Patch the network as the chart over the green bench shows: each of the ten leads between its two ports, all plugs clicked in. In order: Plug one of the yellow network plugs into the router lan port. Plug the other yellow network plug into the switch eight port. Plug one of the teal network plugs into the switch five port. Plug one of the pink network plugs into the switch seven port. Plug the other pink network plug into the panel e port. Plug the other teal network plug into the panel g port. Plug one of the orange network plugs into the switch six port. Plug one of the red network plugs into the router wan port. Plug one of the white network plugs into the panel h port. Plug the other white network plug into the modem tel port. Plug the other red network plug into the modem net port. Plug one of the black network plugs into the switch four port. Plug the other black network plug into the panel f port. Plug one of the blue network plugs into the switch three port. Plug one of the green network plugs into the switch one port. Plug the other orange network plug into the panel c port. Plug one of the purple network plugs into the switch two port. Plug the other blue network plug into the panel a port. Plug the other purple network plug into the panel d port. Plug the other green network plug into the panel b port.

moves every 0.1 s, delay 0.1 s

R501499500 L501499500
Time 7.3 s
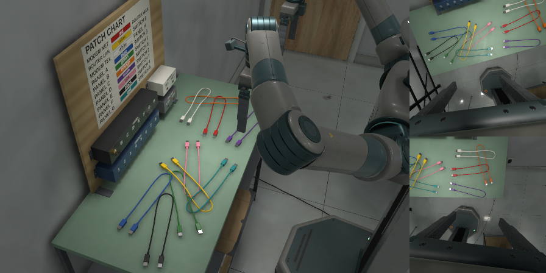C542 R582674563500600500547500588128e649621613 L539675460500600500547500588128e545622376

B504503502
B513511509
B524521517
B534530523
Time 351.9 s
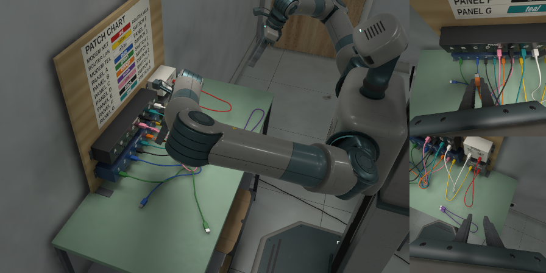C542 R554701578463593503510501599034e642667625 L465719482463592512528499596014e499637392

L462512510
L468514509
L475514507
L483511504
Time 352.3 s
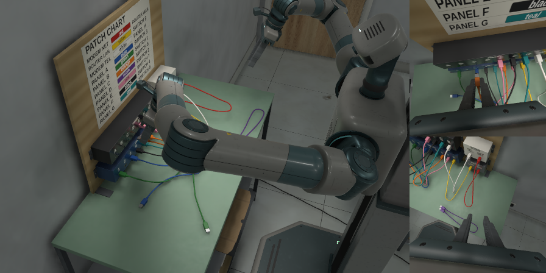C542 R554701579463593503510501599034e642667625 L453723486463592514535500594014e496643395

L490508502
hold
hold
L500500499
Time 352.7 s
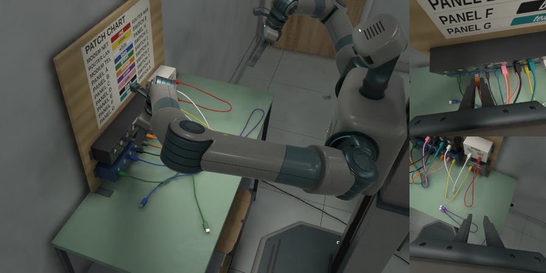C542 R554701578463593503510501599034e642667625 L450726487463592514535500594014e495645396

hold
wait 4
L498499500
L496498500
L493498501
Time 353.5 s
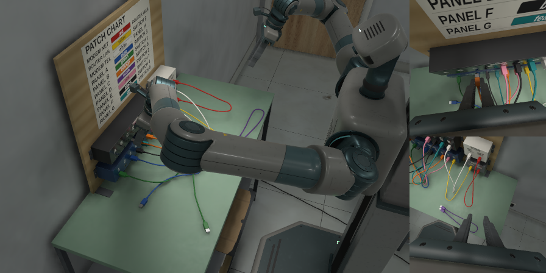C542 R554701578463593503510501599034e642667625 L449726487463592514535500594014e495645397

L492499501
L492499502
L493499501
hold
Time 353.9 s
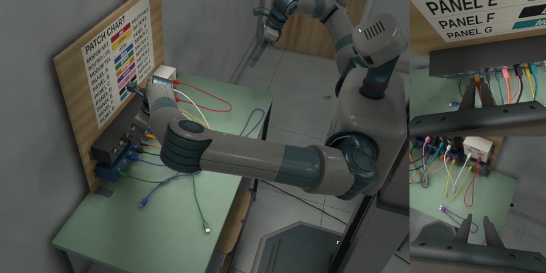C542 R554701578463593503510501599034e642667625 L447726488463592514535500594014e495646398

hold
hold
L497499500
L495499501
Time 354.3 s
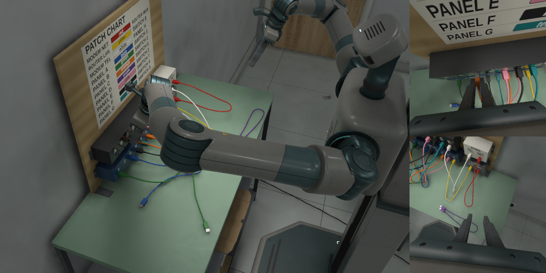C542 R554701578463593503510501599034e642667625 L446726488463592514535500594014e495646399

L493499502
L491499503
L491499503
L490499503
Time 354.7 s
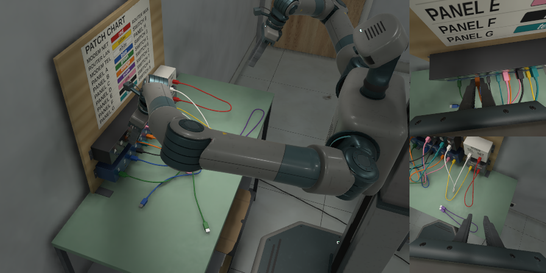C542 R555701578463593503510500599034e642667625 L445726488464592513535500594014e495646400

hold
hold
hold
hold
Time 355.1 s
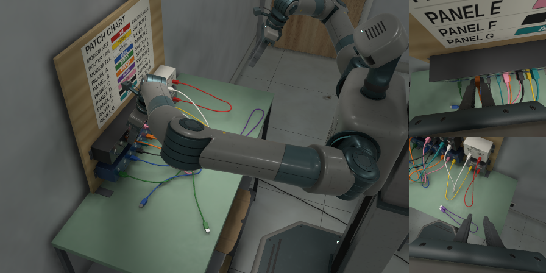C542 R554701578463593503510501599034e642667625 L444726489464592513535500594014e495647401

L497499500e500498501
L500499499
L501499499
L501499499501500501510
L501499499501500501509
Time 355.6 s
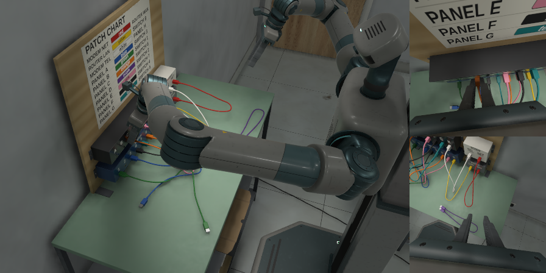C542 R554701578463593503510501599034e642667625 L444726489463592514535500594014e495646400

hold
L502499498500500500500
L502498498
L504494498
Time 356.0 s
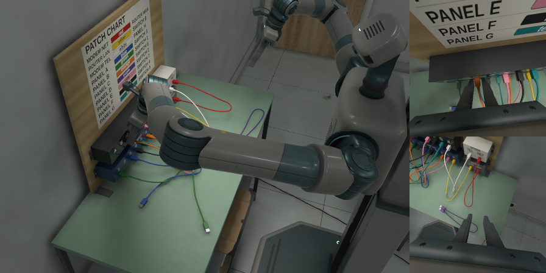C542 R554701579463593503510501599034e642667625 L444726489463592514535500594023e495646400

L506489498
L507484497
L508484496
L505487497
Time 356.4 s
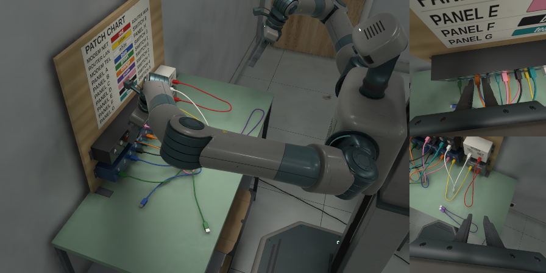C542 R554701578463593503510501599034e642667625 L445722488463592514535500594023e496643399

hold
hold
hold
hold
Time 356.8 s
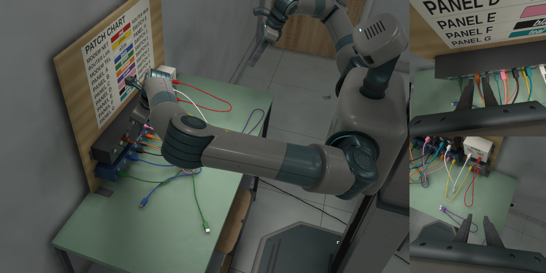C542 R554701578463593503510501599034e642667625 L446720488463592514535500594023e496642398

R504498503 L505496499
R508497510500500499500 L510493500500498500500
R515496522500500497500 L522491505500493499500
R521495533500500496500 L535491512500487498503
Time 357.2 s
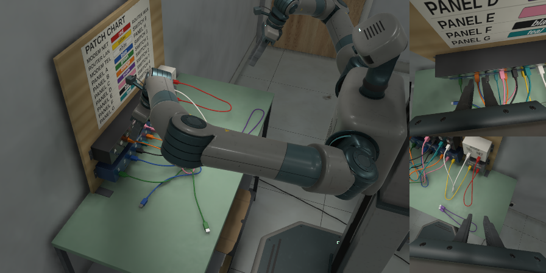C542 R556701581464593503510500599034e646668625 L449719488463592513532500595023e496641399

R526494540500500496500 L550495520499480497500
R527493543500500496500 L561501526499474497500e507481548
R523494535 L567506529499470496500e508483557
R516496525500500497500 L569508530500469496503e510486561
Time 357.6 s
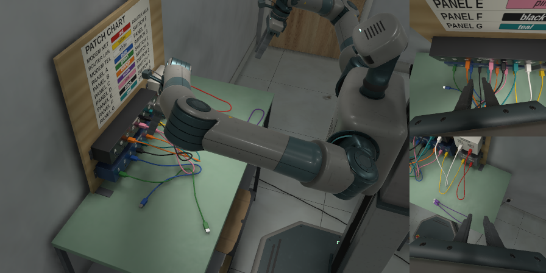C542 R564699594468595503510501600034e657670624 L466719496464593503508499600026e499635411

R509497514 L570510530500468495500
L570512530501468495500
R502498501 L570513531501468495500
L570514531502468496503
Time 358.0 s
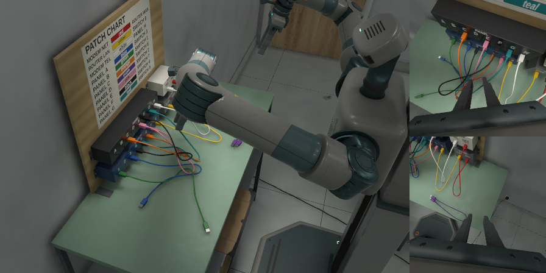C542 R566699598470595502510501600034e659670624 L489722506470595492472500596029e503633430

L570516531502468496500
L570518531502468496500e518506556
L568520530503469496500e519508553
L566523529503469496503e519511550
